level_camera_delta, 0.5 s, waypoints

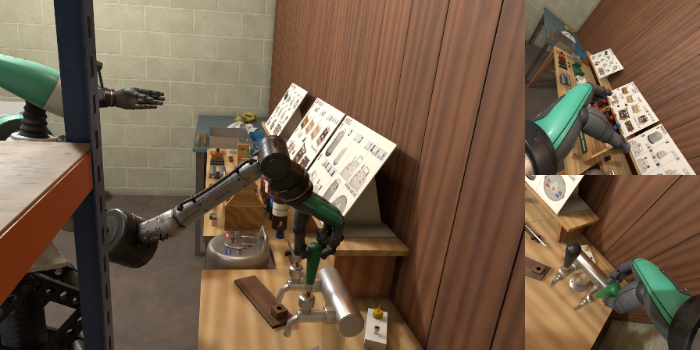R 120 377 707, -1 100 0, 93 1 37, 22, tips 16 28 125, 24 64 125, 6 66 126, -10 40 66, -21 39 60. L -358 217 1456, 99 8 -8, -7 -2 -100, 96, tips 15 12 123, 21 -106 124, 4 -106 125, -13 -107 122, -28 -104 102. Base. Camera 1494, 2 31 95, 100 -6 0

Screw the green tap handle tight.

R500500500500508500481t501519494i499493497m500491496r500500496l501501496 L500500500 B500500500
